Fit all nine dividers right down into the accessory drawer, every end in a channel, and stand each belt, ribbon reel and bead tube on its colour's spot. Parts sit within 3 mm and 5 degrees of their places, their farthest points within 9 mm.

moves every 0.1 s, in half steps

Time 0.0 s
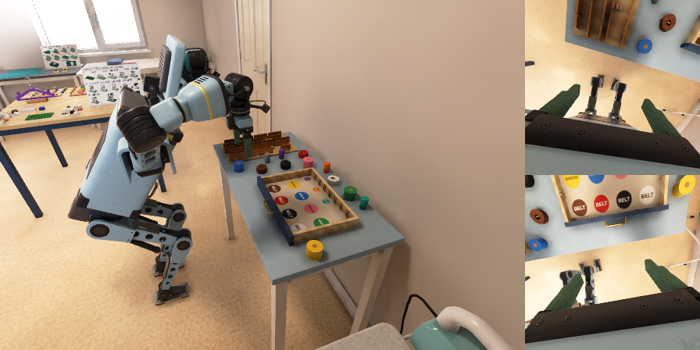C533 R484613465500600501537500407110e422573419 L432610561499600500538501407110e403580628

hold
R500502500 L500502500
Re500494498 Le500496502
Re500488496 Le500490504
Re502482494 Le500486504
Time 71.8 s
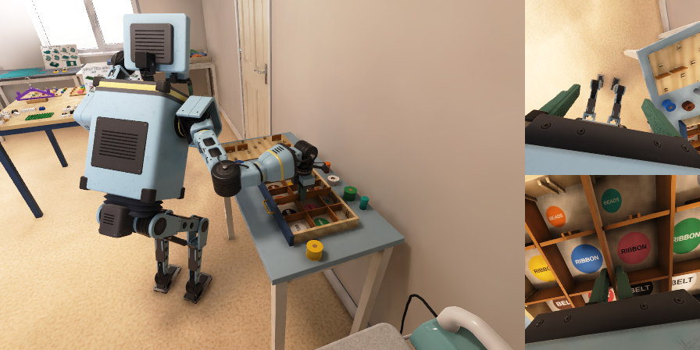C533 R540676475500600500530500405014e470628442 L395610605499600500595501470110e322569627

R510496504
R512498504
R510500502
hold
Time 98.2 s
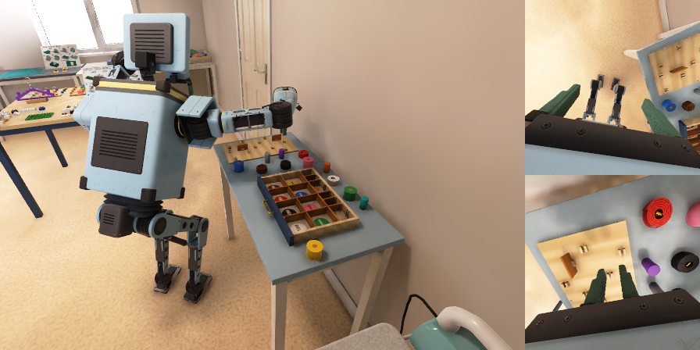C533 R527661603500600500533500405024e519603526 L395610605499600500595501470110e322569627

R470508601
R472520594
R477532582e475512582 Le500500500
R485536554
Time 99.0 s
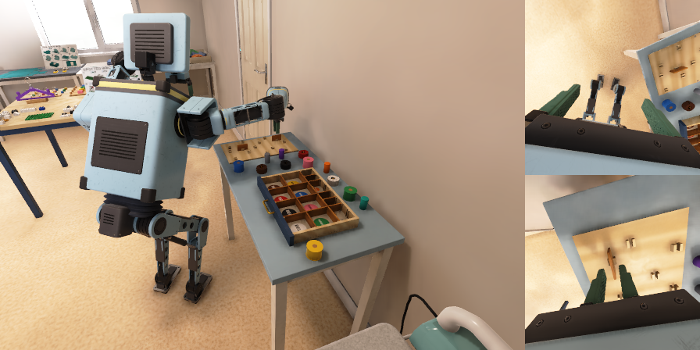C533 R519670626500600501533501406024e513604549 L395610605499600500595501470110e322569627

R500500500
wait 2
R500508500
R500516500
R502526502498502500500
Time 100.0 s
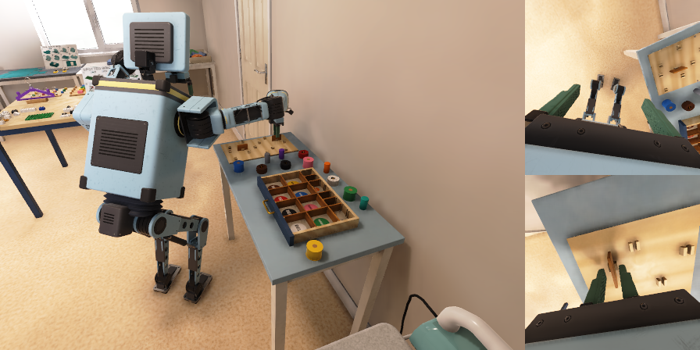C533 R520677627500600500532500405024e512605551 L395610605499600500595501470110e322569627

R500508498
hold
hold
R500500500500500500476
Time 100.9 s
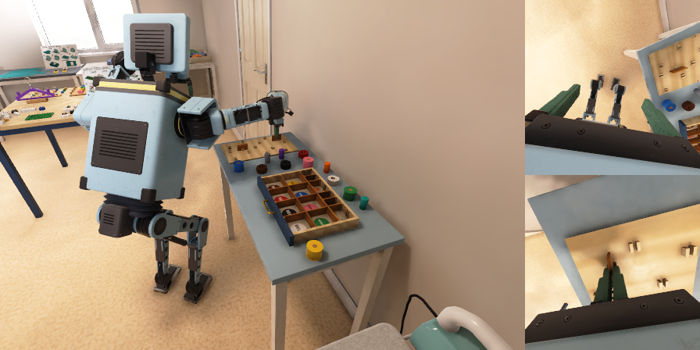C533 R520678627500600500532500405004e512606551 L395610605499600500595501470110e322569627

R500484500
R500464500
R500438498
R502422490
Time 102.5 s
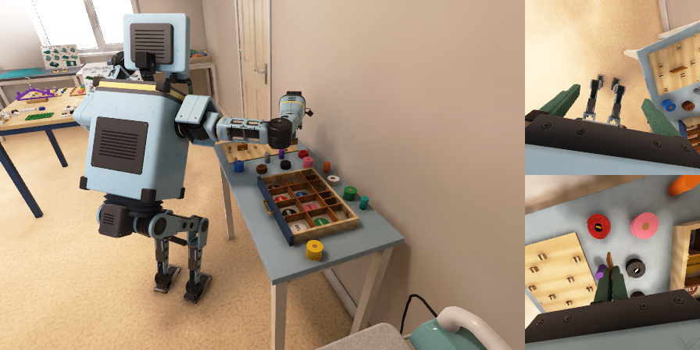C533 R538657566500600501532501405004e517611494 L395610605499600500595500470110e322569627

R532502397e473532424
R532502395
R530500395498502500500
R530500395
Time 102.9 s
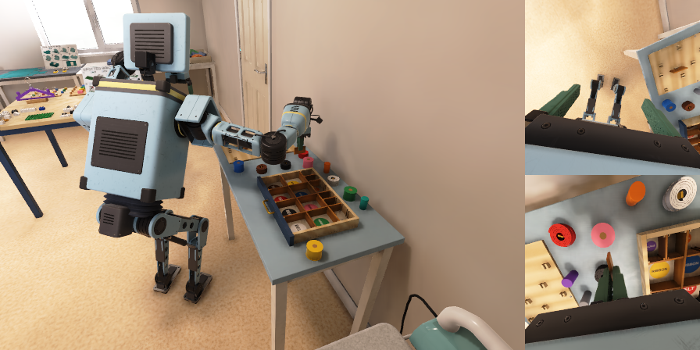C533 R546657544500600500531500405004e511619479 L395610605499600500595500470110e322569627

R530502397
R530502397e463508445
R532502395e463488445
R532500395e463484449
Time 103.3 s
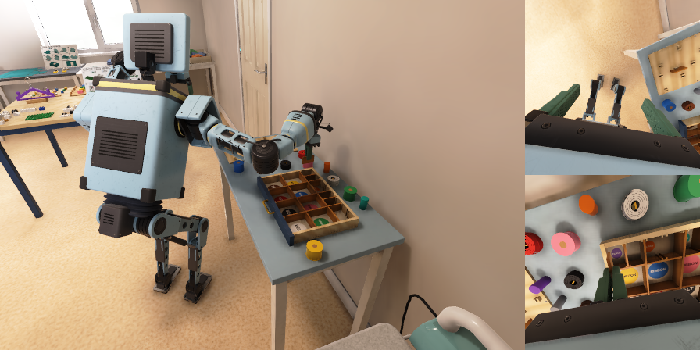C533 R553657521500600500531500405004e503621467 L395610605499600500595500470110e322569627

R530502397e465492457
R530506397500502500500e469498464
R530516403
R527526414
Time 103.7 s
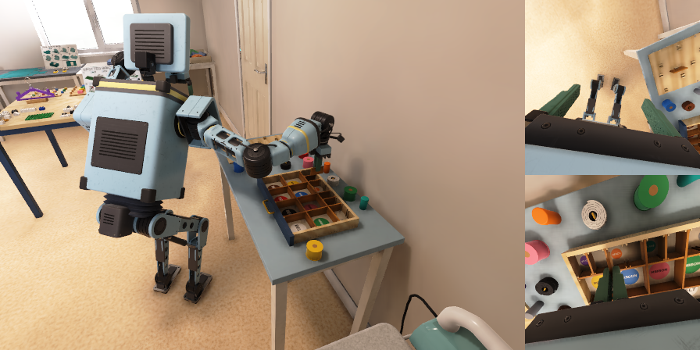C533 R559658502500600501530500405004e496621459 L395610605499600500595500470110e322569627

R517532442
R508532474
R504522492
R502510498
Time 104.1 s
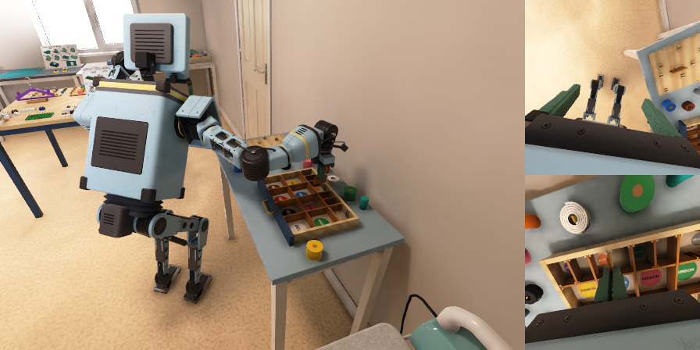C533 R562665494501600500530500405004e494622457 L395610605499600500595500470110e322569627

hold
hold
hold
R498508502
R498514502
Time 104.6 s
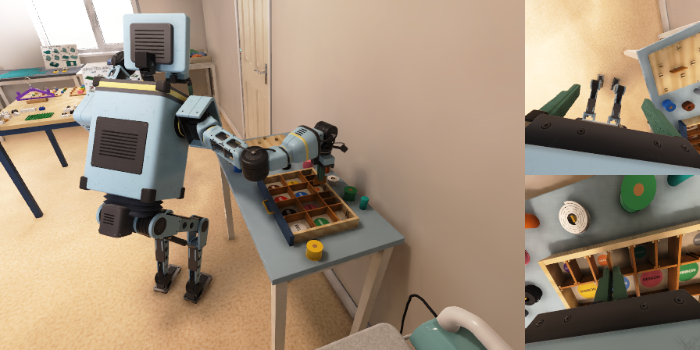C533 R561666494501600500530500405004e494622457 L395610605499600500595500470110e322569627

R498516502
R500516502
R500516500
R500516500
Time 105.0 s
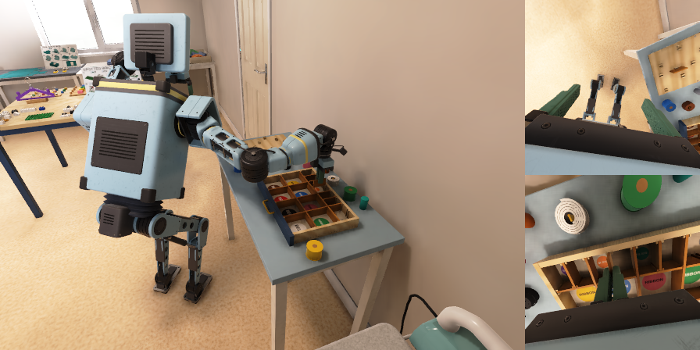C533 R561669494501600500530500405004e493623457 L395610605499600500595500470110e322569627

R500522500
R500526500
R500528500
R500530502
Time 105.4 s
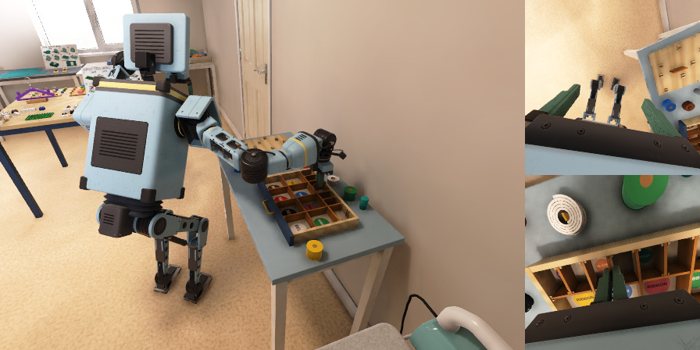C533 R561673494501600500530499405004e493625456 L395610605499600500595500470110e322569627

R500528502
R500524500
R500518500
hold
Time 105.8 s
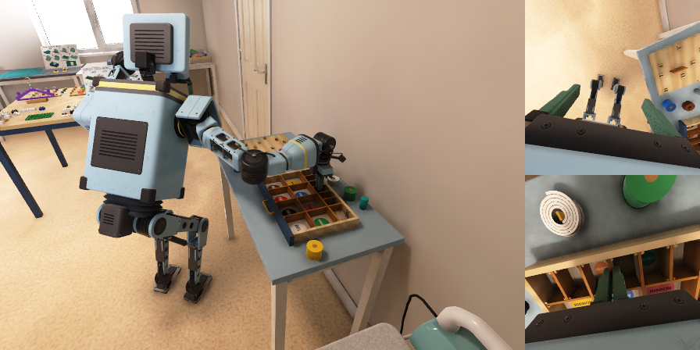C533 R561677494501600500530499405004e493626457 L394610605500600500595500470110e322569627

R500512500
hold
hold
R500506500
R500502500500500500511
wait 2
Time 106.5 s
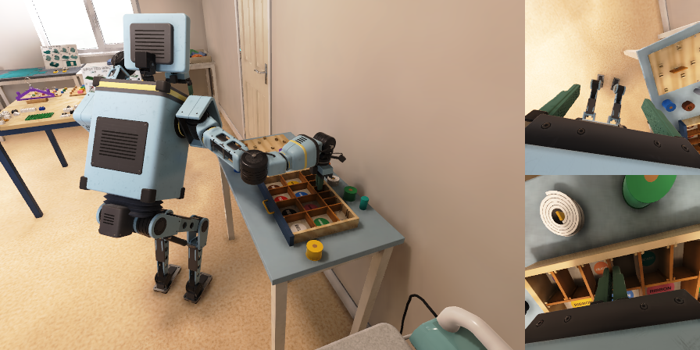C533 R561677494501600500530499405004e493626457 L395610605499600500595501470110e322569627

hold
hold
hold
R500496500
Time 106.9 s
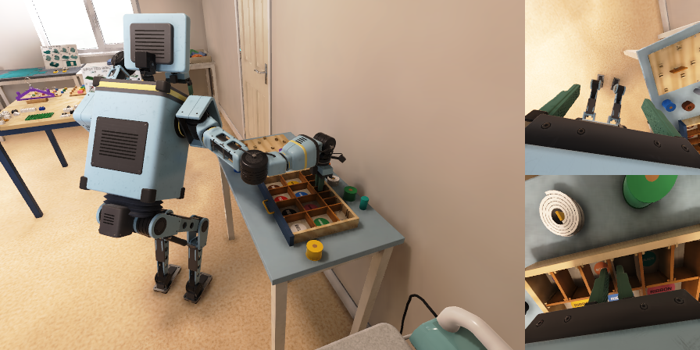C533 R561677494501600500530499405015e493626457 L395610605499600500595501470110e322569627

R500484500
R500468500
R496446502e506480500
R490432510500500500509
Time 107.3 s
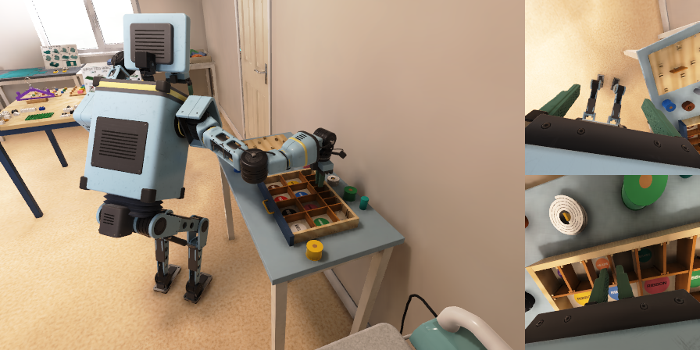C533 R561672494501600500530500405015e493624456 L395610605499600500595501470110e322569627

R473440532
R453458557
R441478573500498500500e500498500
R435490579e502480498
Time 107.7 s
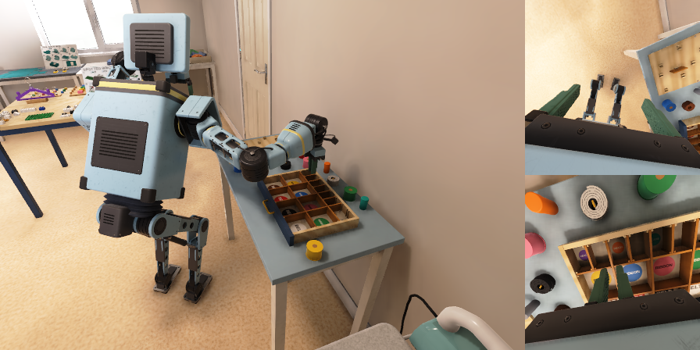C533 R554661503501600500530500405015e493622456 L395610605499600500595501470110e322569627

R431496581e508478504
R431500581e512490510
R431500583500498502500
R433502581
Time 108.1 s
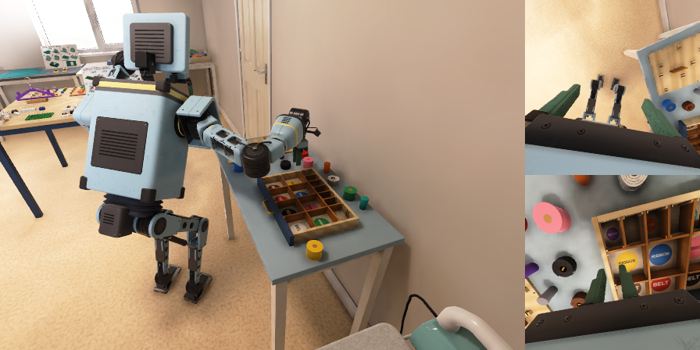C533 R539660520501600500531499405024e496619458 L395610605499600500595501470110e322569627

R433500583
R433500583
R433500581502498500500
R433500581
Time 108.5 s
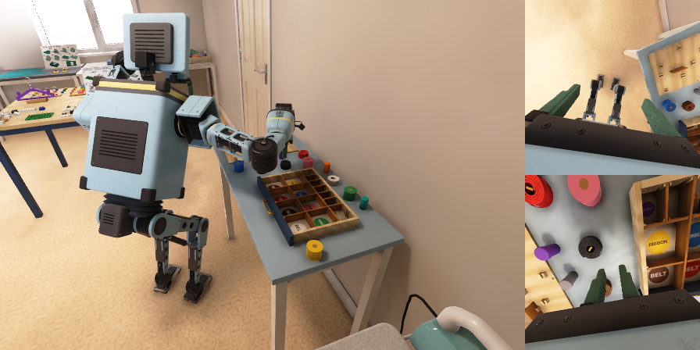C533 R522661540500600500532500405024e503618466 L395610605499600500595501470110e322569627

R433498581
R433500581
R433500583500498500500
R433500581
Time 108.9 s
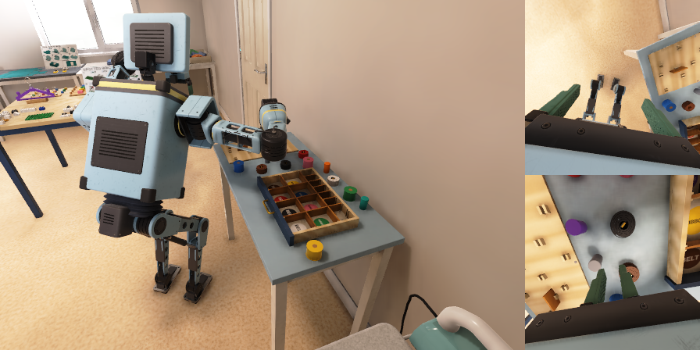C533 R507661557500600499533499406024e512615481 L395610605499600500595501470110e322569627

R431498581
R433498581
R433500581502498502500
R433500581
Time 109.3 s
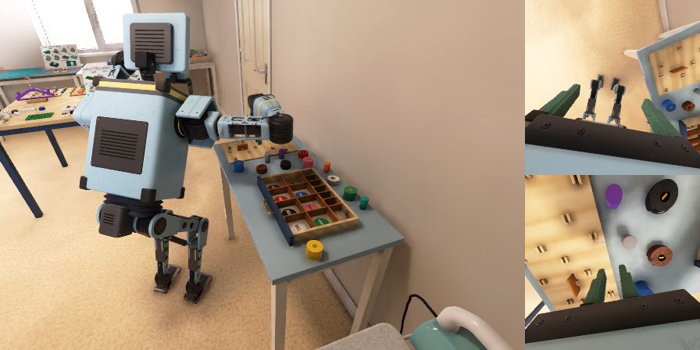C533 R492661575500600499534500406024e519608502 L395610605499600500595501470110e322569627

R433504581e510476612
R433510581e502484614
R439522575502498500500
R449530565502498500500
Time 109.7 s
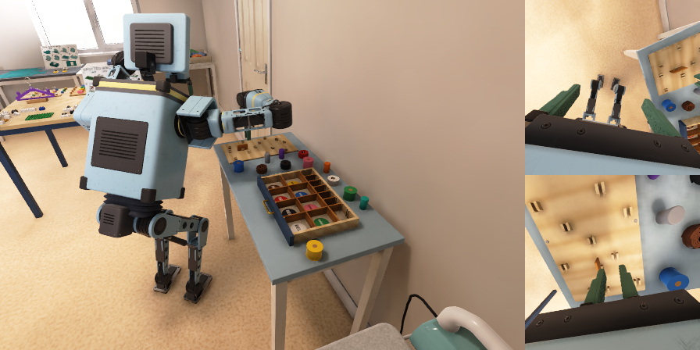C533 R477663592499600500535500406024e519603527 L395610605499600500595501470110e322569627

R467536541
R484534518
R496522506
hold
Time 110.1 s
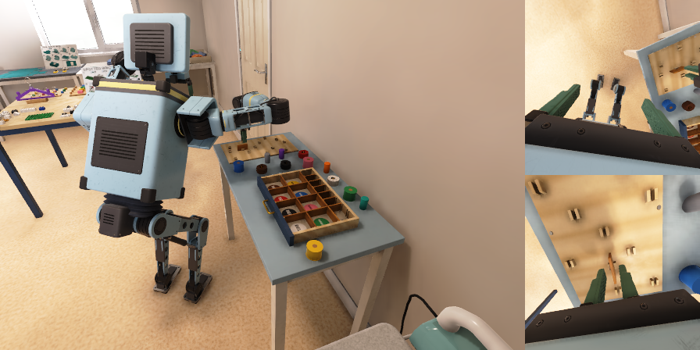C533 R473670597499600500535500406024e518604535 L395610605499600500595501470110e322569627

hold
R500500500
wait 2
R496508498
R490516498500502500500
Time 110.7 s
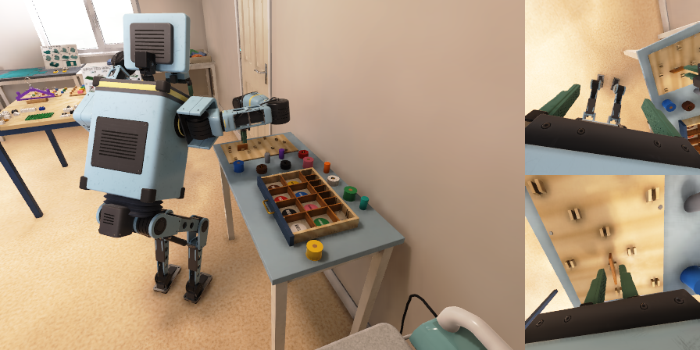C533 R472671597499600500535500406024e518604535 L395610605499600500595501470110e322569627

R486524498500504502500
R486528498e498496510
R492526498500502500500e498496508
R498518500
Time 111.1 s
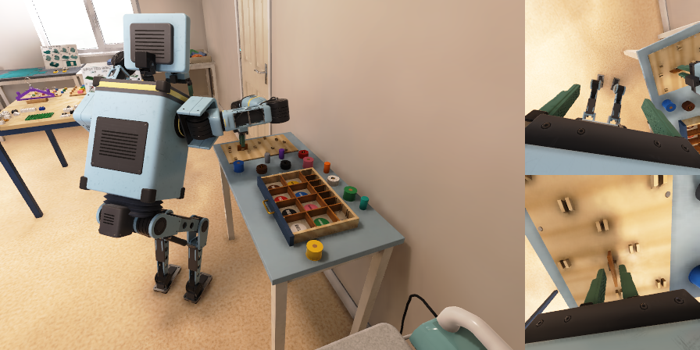C533 R470676597499600500533500406024e517604537 L395610605499600500595501470110e322569627

R500514498
R500508500
hold
hold
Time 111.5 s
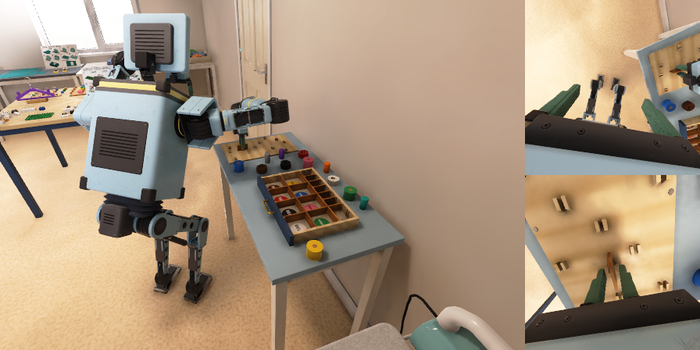C533 R470678597499600500533500405024e517605538 L395610605499600500595501470110e322569627

R500500500500500500476
hold
hold
hold
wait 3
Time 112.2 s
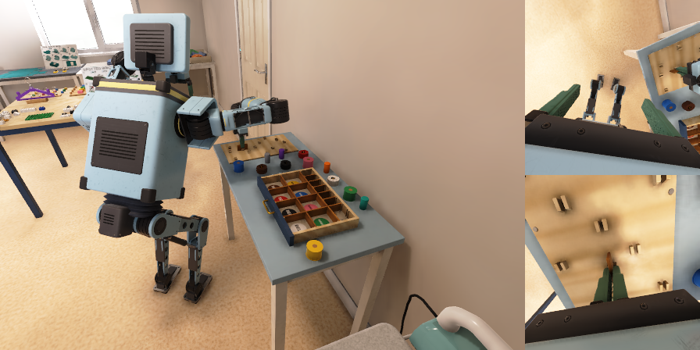C533 R470678597499600500533500405004e517605538 L395610605499600500595501470110e322569627

hold
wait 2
R500482500
R500460500
R500434498
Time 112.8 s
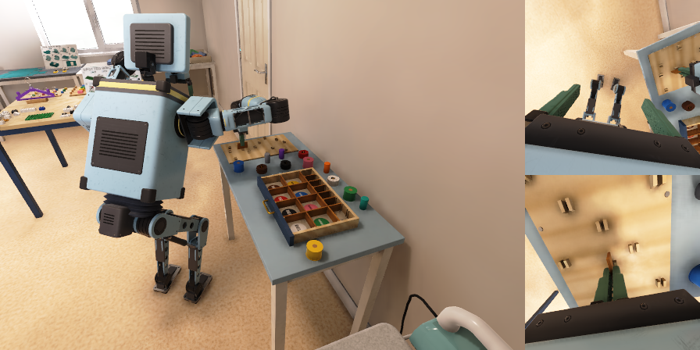C533 R470674597499600500533501405004e517603537 L395610605499600500595501470110e322569627

R504420492
R522426470e507484454
R541444443e513504422
R555466421e512522396
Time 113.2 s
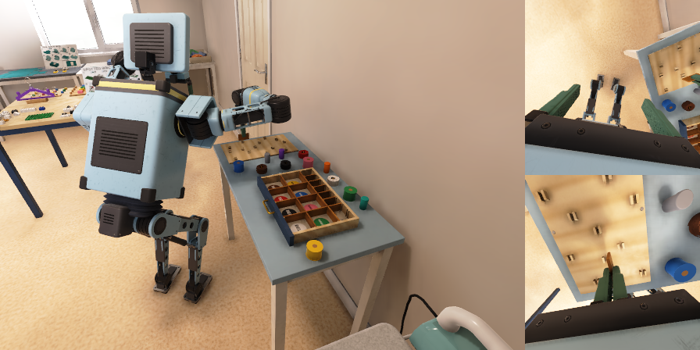C533 R474659591499600500533501405004e519600527 L395610605499600500595500470110e322569627

R561484411
R563494407
R565498407
R565502407498502498500
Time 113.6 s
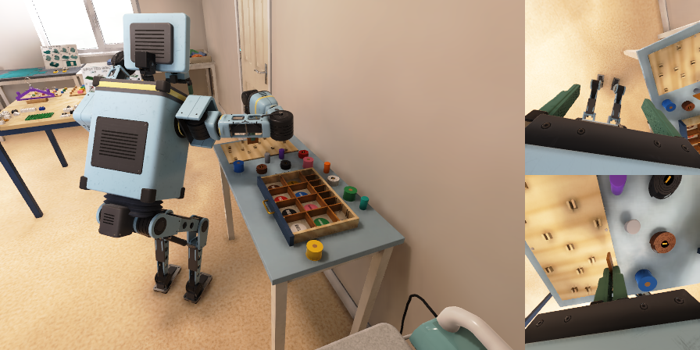C533 R488656571499600501533501406004e518608500 L395610605499600500595500470110e322569627

R565502409
R565502409
R565502407498500500500
R565502407e445534409
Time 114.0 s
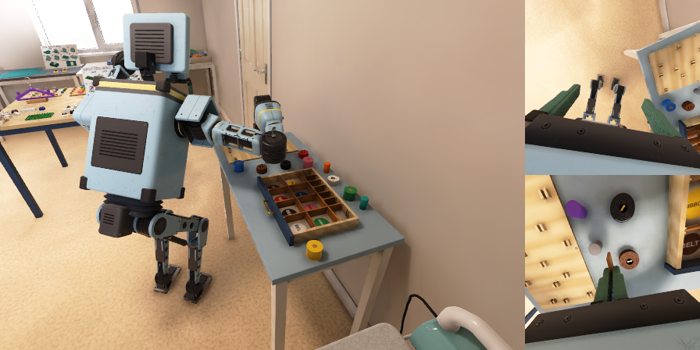C533 R502656551499600500532501405004e509620476 L395610605499600500595500470110e322569627

R565502409e443508415
R567500407e441490421
R565500407e443496435
R565500409498502500500e449498447
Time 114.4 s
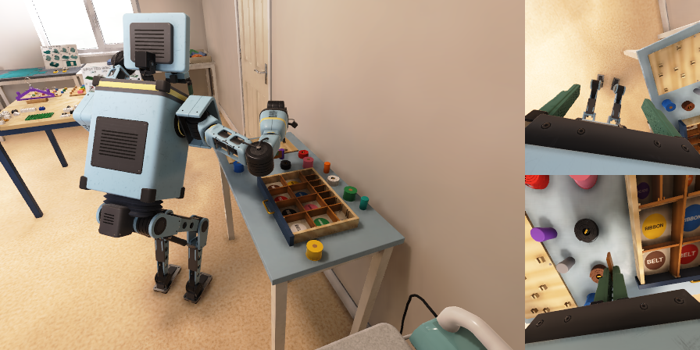C533 R517656532499600500532501405004e497620459 L395610605499600500595500470110e322569627

R565502409e451488451
R565500407e455482459
R565500409e461490467
R565500409
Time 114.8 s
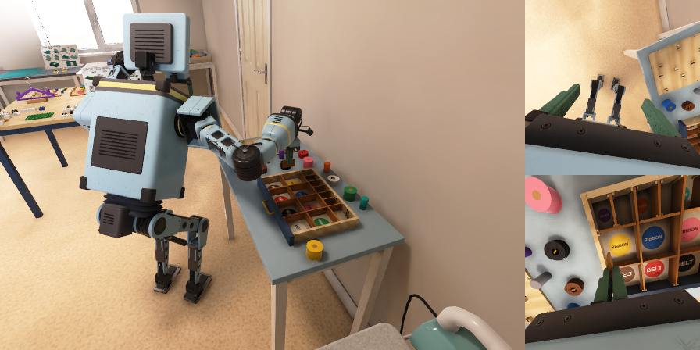C533 R529656514499600500531500405004e487618450 L395610605499600500595500470110e322569627

R565502409
R565500409
R565500409
R565500409
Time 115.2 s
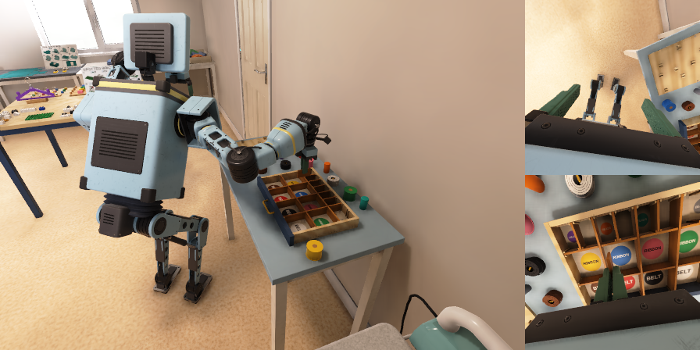C533 R545656492500600500531500405004e484618448 L395610605499600500595500470110e322569627

R563502411
R565502411
R567500411500502498500
R567502411
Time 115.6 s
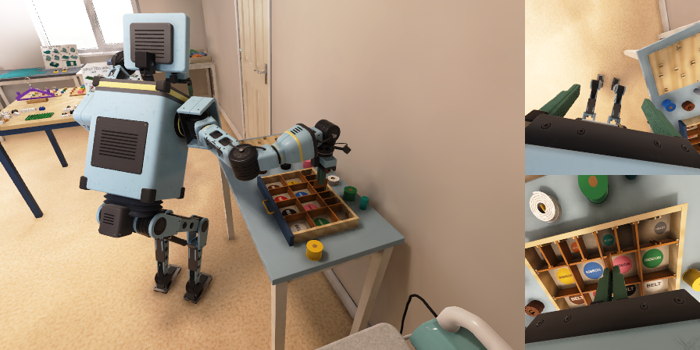C533 R559656472500600500531500405004e487616450 L395610605499600500595500470110e322569627

R565508413
R561516421
R557524431
R539532451
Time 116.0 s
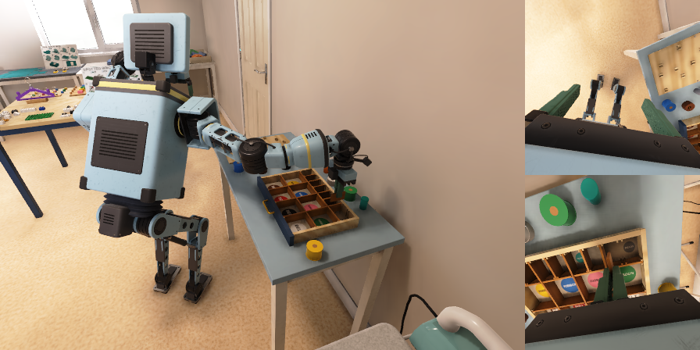C533 R572659454501600500530500405004e495614457 L395610605499600500595500470110e322569627

R522536476
R510526494
R504512500
hold
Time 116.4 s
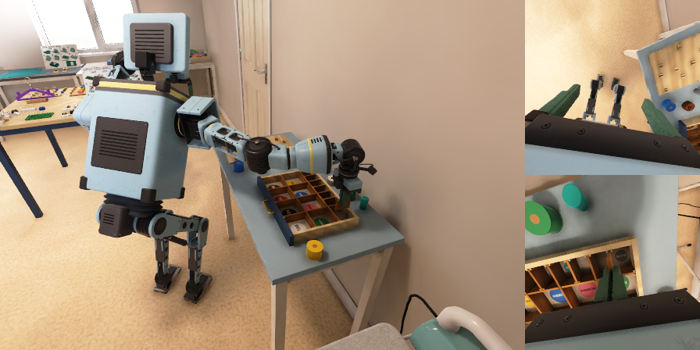C533 R575664450501600499530498405004e498615459 L395610605499600500595500470110e322569627

hold
R500508502502500500500
R500516502
R500518500
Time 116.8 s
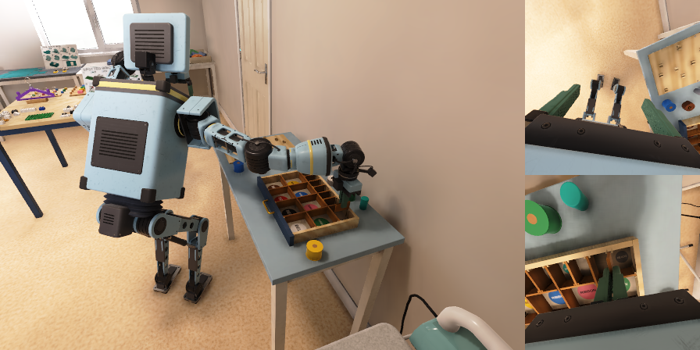C533 R575667451501600500530499405004e498616460 L395610605499600500595500470110e322569627

R502516500
R500516500
R500516502
R502522502
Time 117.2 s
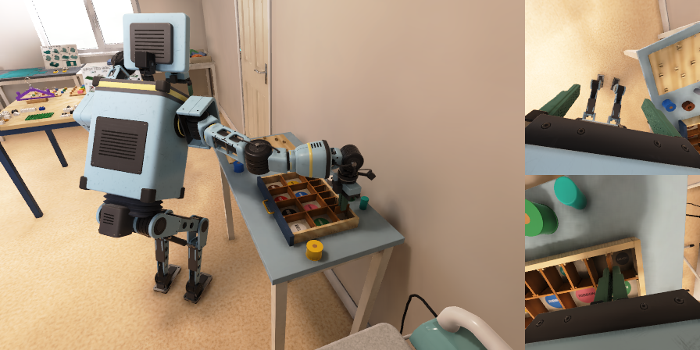C533 R575670450501600499530499405004e497617460 L395610605499600500595500470110e322569627

R502526502
R502528502
R502530502
R502528502
